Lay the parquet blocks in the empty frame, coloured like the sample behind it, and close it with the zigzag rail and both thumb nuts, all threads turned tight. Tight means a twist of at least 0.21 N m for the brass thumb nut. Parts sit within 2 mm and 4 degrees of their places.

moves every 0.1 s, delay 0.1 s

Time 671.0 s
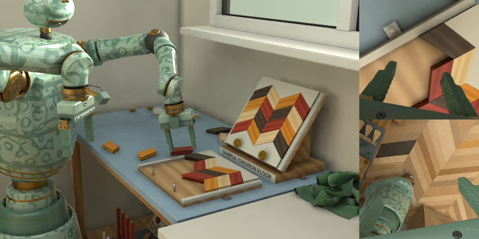C516 R436604539500600501474501404110e366540522 L499640634518598496596482480066e478557702

L465503537503515506500
L465502537503516506500
L466504537503516506500e497499532
L467507536504515505500e496499526
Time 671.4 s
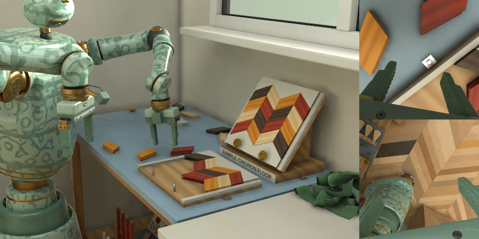C516 R436604539500600501474501404110e366540522 L484641650509600496590491457066e478556718

L471508531504514505500
L478507523503512504500
L487506514502507503500
hold
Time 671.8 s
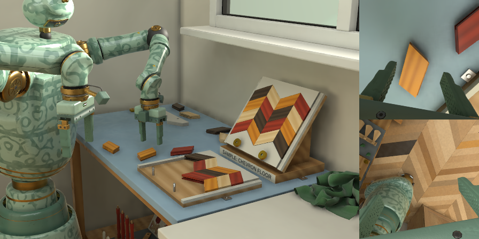C516 R436604539500600501474501404110e366540522 L471644663501600499579498439066e476557728

hold
hold
hold
L497507491500501500500
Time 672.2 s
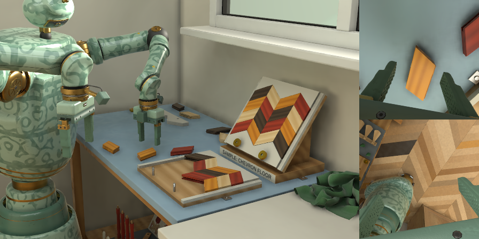C516 R436604539500600501474501404110e366540522 L470644664500600500578500438066e476557729

L495515483500502500500
L496515486
L497511494
L498511498
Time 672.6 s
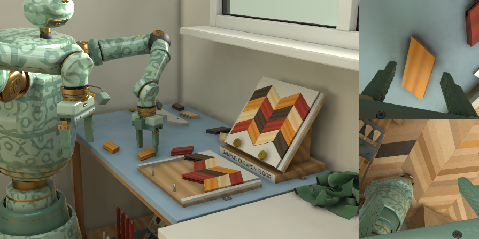C516 R436604539500600501474501404110e366540522 L469650659500600500577500436066e478560723

L498512499
L499509499
L499504500
hold
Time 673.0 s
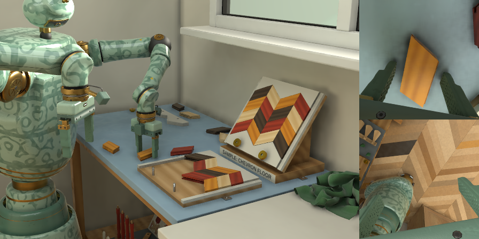C516 R436604539500600501474501404110e366540522 L469654658500600500577500436066e479564721

L500500500
L500500500500500500464
hold
hold
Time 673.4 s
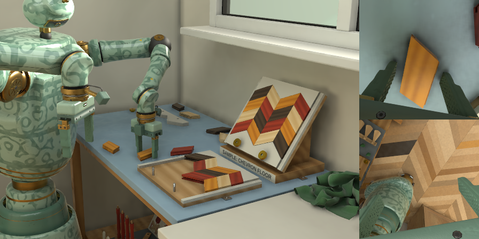C516 R436604539500600501474501404110e366540522 L468655658500600500577500436049e479564721

hold
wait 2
L500486500
L500474499500498500500
L505474495500487500500
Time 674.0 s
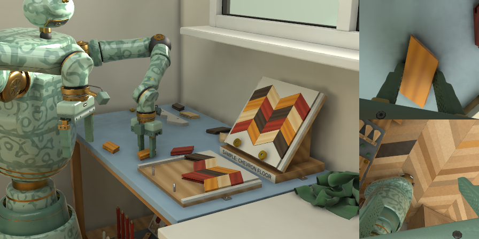C516 R436604539500600501474501404110e366540522 L469652658500600500577500436043e478562722

L511480490500474500500
L514483486500469500500
L516486485500468500500
L517491484500468500500
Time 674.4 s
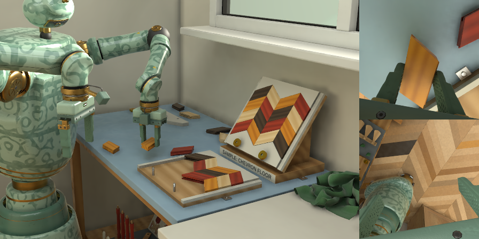C516 R436604539500600501474501404110e366540522 L473643654500600500593500464043e477555719

L518497483499469500500
L519499482499468500500
L519499482499468500500
L519499482500468500500e498495477
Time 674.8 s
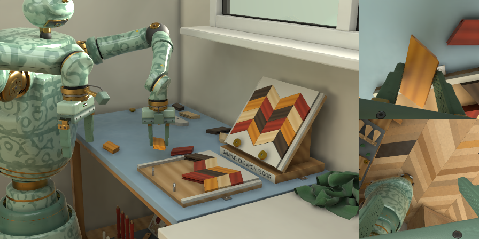C516 R436604539500600501474501404110e366540522 L481641647500600500599500514043e477552711

L519500483500468500500e497495476
L518501483499469500500
L518502483499469500500e500508482
L518505483500468500500e501515483
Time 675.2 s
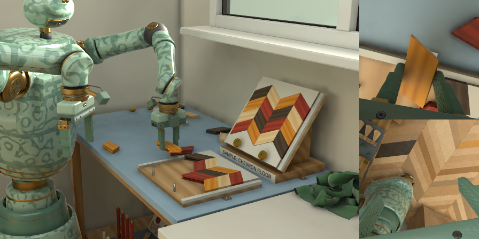C516 R436604539500600501474501404110e366540522 L490641639499600500581500559043e476551701

L518507484500469500500e501517484
L515506486500471499500e500514486
L511505490500475499500
L506502495499485500500
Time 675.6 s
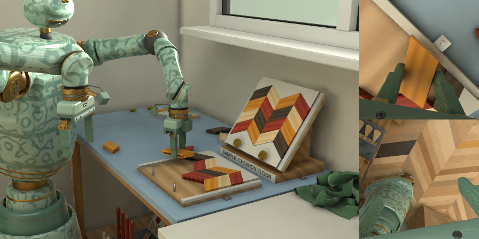C516 R436604539500600501474501404110e366540522 L499644632499600501541499591043e477558692

hold
hold
L500499500
hold
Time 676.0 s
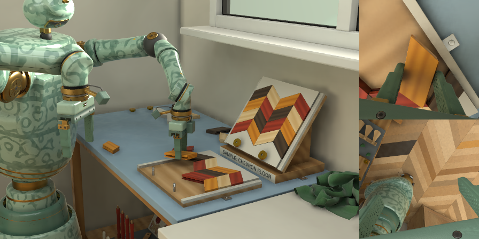C516 R436604539500600501474501404110e366540522 L500645631499600500533500595043e477558692

L499501500
L499509501
L499517501500500499500
L500516501
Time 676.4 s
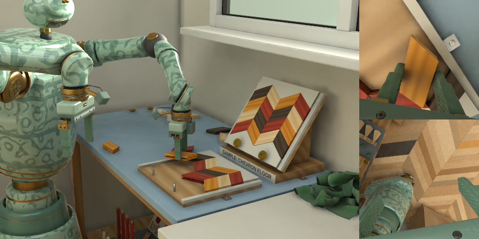C516 R436604539500600501474501404110e366540522 L499646631499600500533500594043e477560692

L500510501500501500500
L502505503500505500500
L504501504500510500500
L505500505500513500500
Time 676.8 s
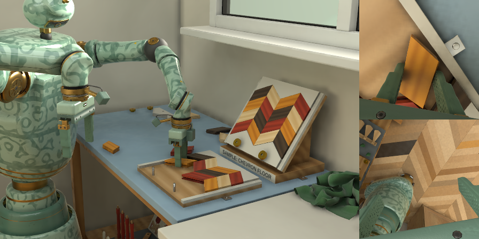C516 R436604539500600501474501404110e366540522 L500652631500600500536500593043e477563692

L504500505500512500500
L503500503500507500500
L501500501500502500510
L500500501500501500505
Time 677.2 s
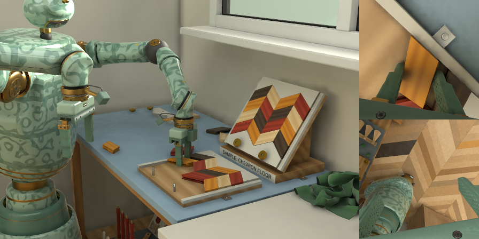C516 R436604539500600501474501404110e366540522 L502652633499600500551500586045e478565694

L499499501501500499500
L498495501506500496500
L497491502512500493500
L497490501515500491500e492494476
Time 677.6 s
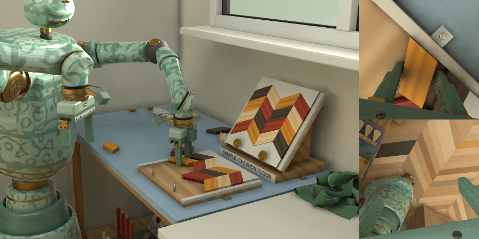C516 R436604539500600501474501404110e366540522 L502651634502600504551495586048e477564692

L499492501514500492500e491496477
L505496504508500495500e495498487
L511498507
L512500508
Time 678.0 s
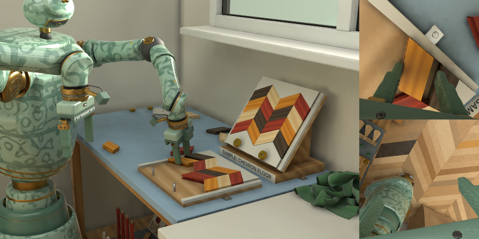C516 R436604539500600501474501404110e366540522 L502648634512597522549474583048e474561683

L509500506
L505499503
hold
hold
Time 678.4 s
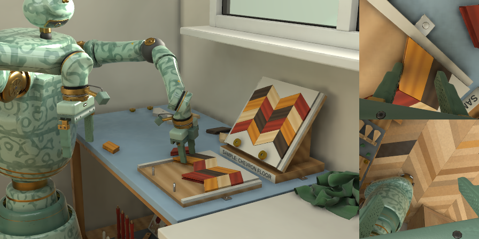C516 R436604539500600501474501404110e366540522 L506648637512597522549474583048e475562685

hold
L497491497
L495482493
L495476494
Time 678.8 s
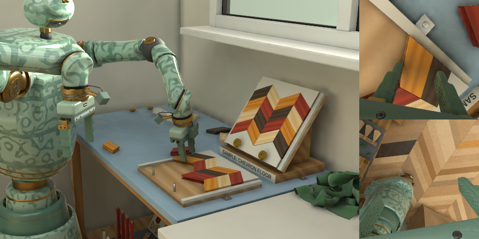C516 R436604539500600501474501404110e366540522 L505646636513597522549474583048e475561685

L497475502500498500518
L499484523499491501500e506489525
L498496544499484501500e510493542
L498501554498481501500e508490547
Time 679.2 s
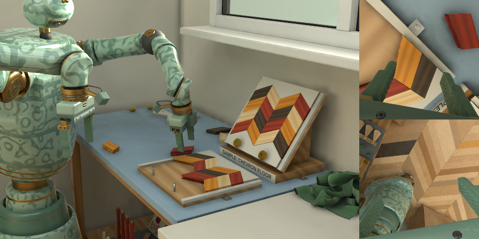C516 R436604539500600501474501404110e366540522 L504638641510597523541475588066e475555689

L497502555498480501500e504489548
L496502554498480501500e502495550
L497502554498480501500e500502553
L497503555498480501500e496503554
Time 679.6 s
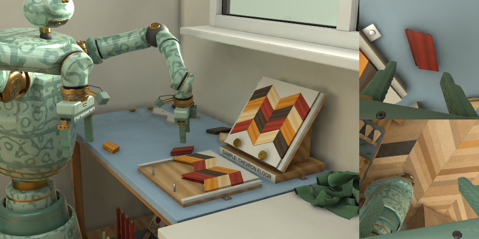C516 R436604539500600501474501404110e365540522 L503638665503598521514479597066e477552711

L498502555498480500500e493509554
L498502554499480500500
L497502554499480500500e485509550
L497502553498480500500e481511550
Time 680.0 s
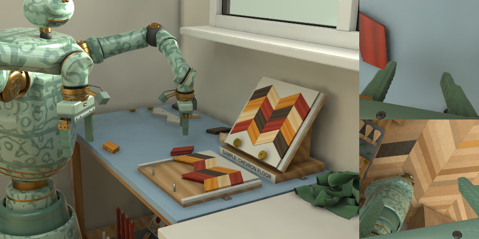C516 R436604539500600501474501404110e366540522 L501640689497598518484482597066e474554735

L498502554498480500500e478511547
L498502554498480499500e474515546
L498502553499480499500e472515542
L498501553499481499500
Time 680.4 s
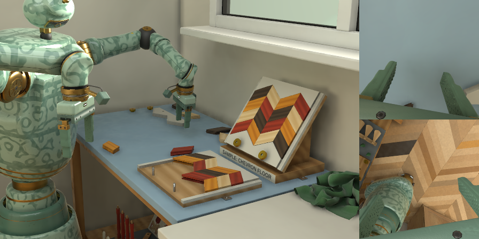C516 R436604539500600501474501404110e366540522 L500641712493599513455486588066e463560757

L498502553499481499500
L498501553499480499500e468513530
L498500553499480499500e468514527
L498500554499481499500e470511522
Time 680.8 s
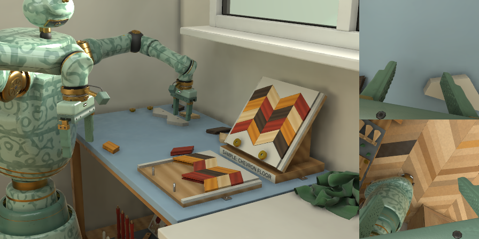C516 R436604539500600501474501404110e366540522 L499641736491599508430488571066e450566771

L499500553499481498500
L499500553499480498500
L498500553499480498500
L498500552499481498500
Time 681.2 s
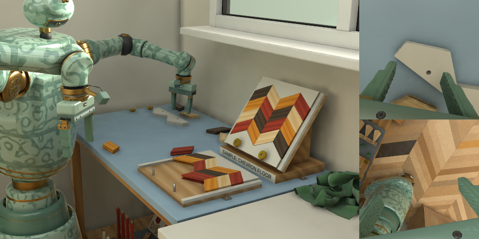C516 R436604539500600501474501404110e366540522 L498641759492600503412492546066e437570780

L498500553500481498500
L499499553500480498500
L499499553500480498500
L499500553500480498500
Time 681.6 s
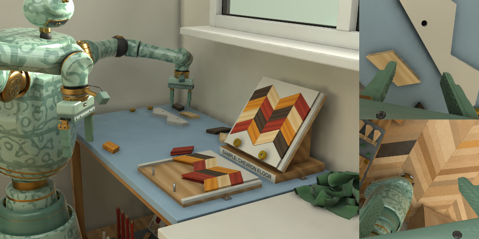C516 R436604539500600501474501404110e366540522 L498641783495600500402495518066e430573783

L500500552500481497500
L500502552501481497500
L500505551501481498500
L500507543501482498500
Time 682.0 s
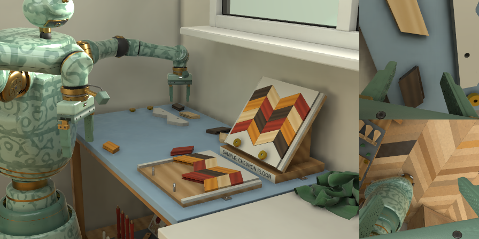C516 R436604539500600501474501404110e366540522 L497642809498600499401498484066e432573782

L501507531501485498500
L501504517501491499500
L502501505
hold
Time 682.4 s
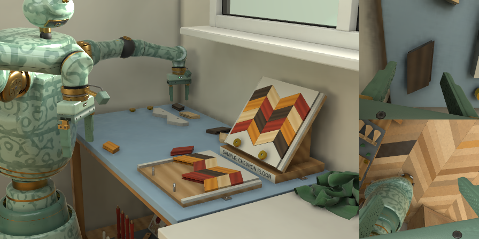C516 R436604539500600501474501404110e366540522 L496644818500600499405500469066e437573780

hold
L500500500
hold
L498504501500495500500
L496511503500485500500
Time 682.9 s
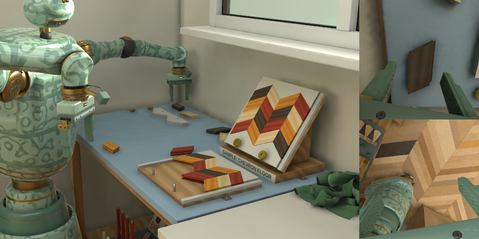C516 R436604539500600501474501404110e366540522 L497644818500600500405500470066e438573779

L496514504500483500500
L497512504
L498511503500498500500
L499512502
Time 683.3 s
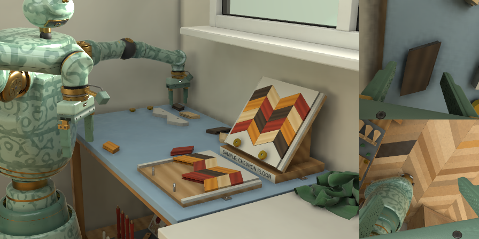C516 R436604539500600501474501404110e366540522 L495650820500600500412500453066e439575779

L499511501
L499507501
L499502500500500499464
L500500500
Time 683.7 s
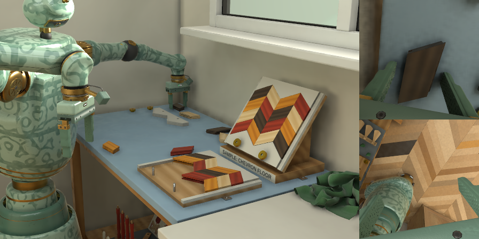C516 R436604539500600501474501404110e366540522 L495654820500600500412500453066e441577777

hold
hold
hold
hold
L499487500
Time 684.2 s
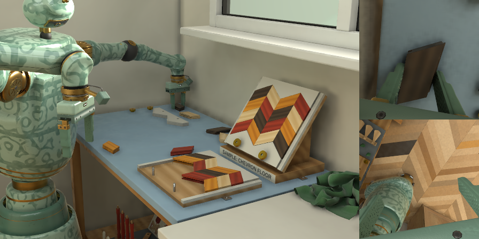C516 R436604539500600501474501404110e366540522 L495654820500600500412500453043e440577778

L499474497500502500500
L499469481500511500500
L499470464500521501500
L500480455500526500500
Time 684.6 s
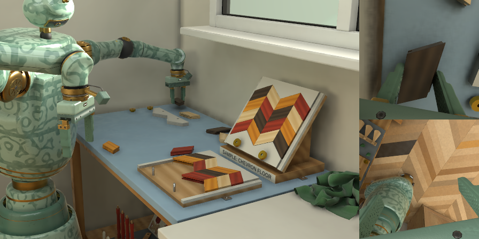C516 R436604539500600501474501404110e366540522 L495646817500600500409501459043e434573781

L500492449500527500500
L500499446500527501500
L500500446500527501500
L501500445499527500500
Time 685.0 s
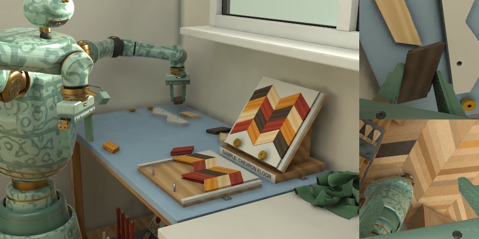C516 R436604539500600501474501404110e366540522 L495641795501600501400501498043e424574785

L500500445499527500500
L500500445499527501500
L500501446500527501500
L501501445500527501500
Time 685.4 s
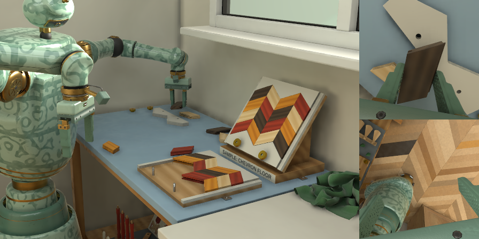C516 R436604539500600501474501404110e366540522 L496640772501600500407500538043e426573785

L501500446499526500500
L500500446499526500500
L500500446500527500500
L500500446500527501500e529496485
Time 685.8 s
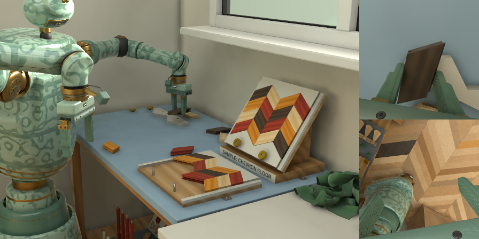C516 R436604539500600501474501404110e366540522 L497641748501600500430500572043e434572781

L500500446499526501500e529494483
L501499446499526500500e530494480
L501499447500526500500e532497476
L501499447500526500500e533497472
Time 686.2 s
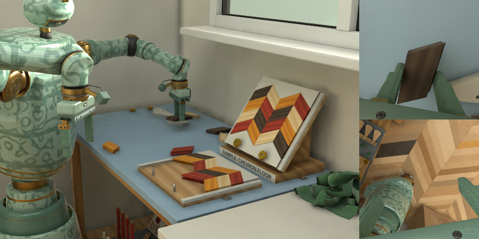C516 R436604539500600501474501404110e366540522 L497641724500600500465500594043e447570774

L500499446500526500500
L500499446499526500500
L500499447499526500500
L500499447500527500500
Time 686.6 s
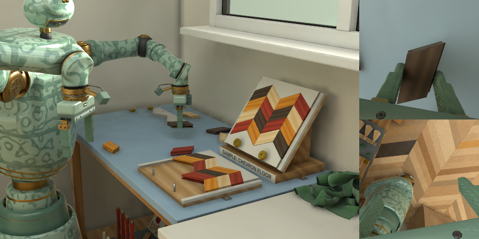C516 R436604539500600500474501404110e366540522 L498641700499600500505500600043e461569760

L501499447500527499500
L500500446499526499500
L500499447499526500500
L500499447500526500500
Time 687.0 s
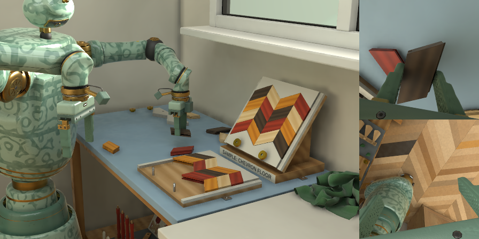C516 R436604539500600500474501404110e366540522 L498641676500600500544500590043e473570742

L500499447500526500500
L501499447499526500500
L501499447499526499500
L500500448500526499500
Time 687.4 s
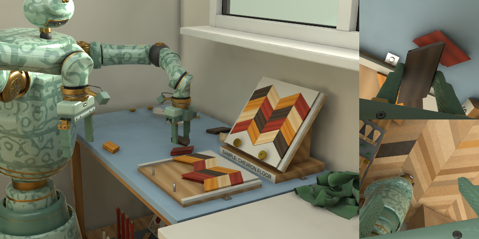C516 R436604539500600500474501404110e366540522 L499641653499600500576501565043e479573721

L501499448500526499500
L501502447499526500500
L501504450499526499500
L501505458500524499500
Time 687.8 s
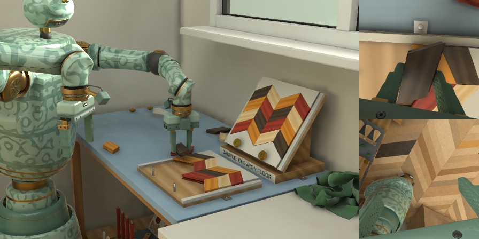C516 R436604539500600500474501404110e366540522 L500641629498600501596501529043e478577697

L501505468500520499500
L501504483499512499500
hold
hold
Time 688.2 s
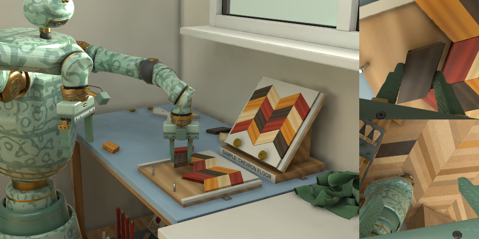C516 R436604539500600501474501404110e366540522 L500643614499600501600501500043e474581681

hold
L500512499
L500522498
L501519499
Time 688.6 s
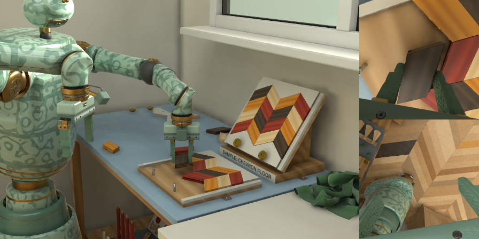C516 R436604539500600501474501404110e366540522 L500646614500600500600500500043e473582681

L501511501
L500505501
L501502501500500500510
L501501500500500500505
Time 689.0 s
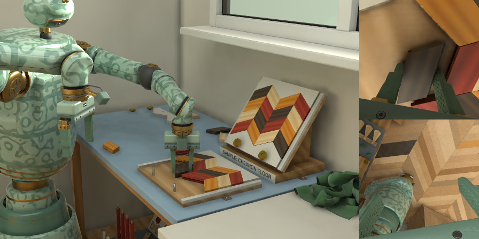C516 R436604539500600501474501404110e366540522 L500652614500600500600500500043e472586680

L500499500500500498500
L500495500500500492500
L500491500500500486500e507487510
L499490500500500484500
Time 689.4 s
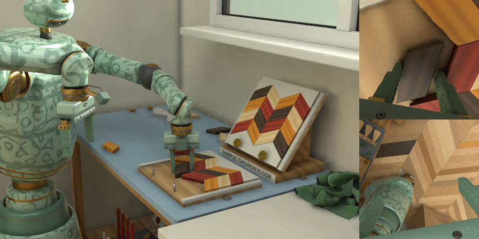C516 R436604539500600501474501404110e366540522 L501651614505600500600495500048e473585681

L501492501500499485500
L506495500500500490500
L511498500
L511500500
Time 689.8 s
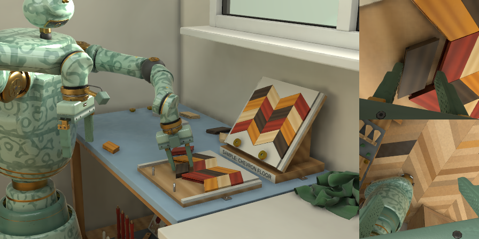C516 R436604539500600501474501404110e366540522 L502648614526597500597474500048e475580684

L508500501
L504499501
hold
hold
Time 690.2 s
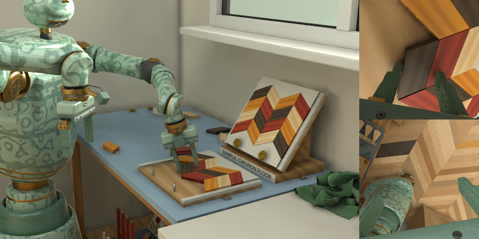C516 R436604539500600501474501404110e366540522 L506648614526597501597474499048e474581683

hold
hold
L494491500
L490482500
L492475500
